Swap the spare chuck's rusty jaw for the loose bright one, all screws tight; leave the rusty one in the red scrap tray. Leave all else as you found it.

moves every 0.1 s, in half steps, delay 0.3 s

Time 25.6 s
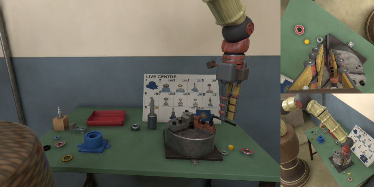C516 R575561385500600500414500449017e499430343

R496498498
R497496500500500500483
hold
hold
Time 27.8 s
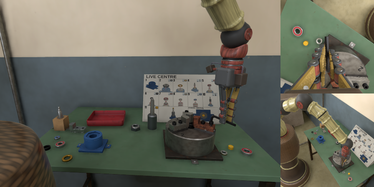C516 R575563385501600500416500446006e500431344

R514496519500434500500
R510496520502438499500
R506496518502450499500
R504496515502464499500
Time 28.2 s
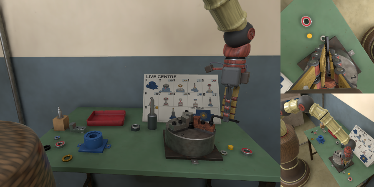C516 R579563389500600499447499415007e502436345

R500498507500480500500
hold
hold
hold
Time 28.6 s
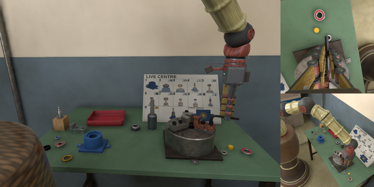C516 R580563392500600500472500404007e502438347

R496492498
R497490500
R497484500
R499482498
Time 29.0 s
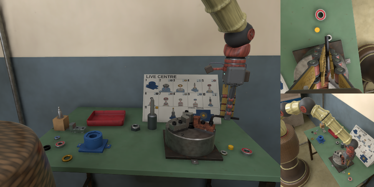C516 R580563392500600500473500404006e502438347

R498482497
R497486500502498499500
R496486505502486499500
R495484514500472500500
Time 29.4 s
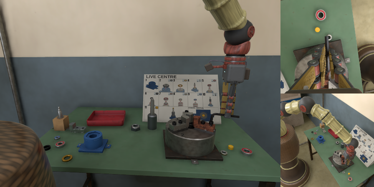C516 R580560392500600500473500404006e502437347

R495486526499450498500
R492490536500428497500
R485494541500418497500
R480496540500416497500
